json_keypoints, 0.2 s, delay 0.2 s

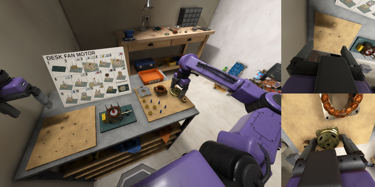R 445 -432 34, 0 0 -100, 100 -6 0, 89. L 478 269 178, 0 0 -100, 0 -100 0, 94. Base. Head -23 46. Camera 124 -32 477, 64 -27 -72, -39 -92 0
{"right": {"points": [445.1, -432.0, 153.8, 390.8, -428.0, 33.7, 500.0, -435.1, 33.9]}, "left": {"points": [478.4, 269.0, 297.6, 478.3, 212.0, 177.5, 478.3, 326.0, 177.6]}, "base": [0.0, 0.0, 0.000], "head": [-0.401, 0.801]}

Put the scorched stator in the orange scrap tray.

{"right": {"points": [445.0, -425.6, 245.7, 390.6, -421.5, 125.6, 499.8, -428.6, 125.7]}, "left": {"points": [478.2, 269.3, 297.6, 478.2, 212.2, 177.6, 478.2, 326.2, 177.5]}, "base": [-0.2, 0.2, 0.000]}
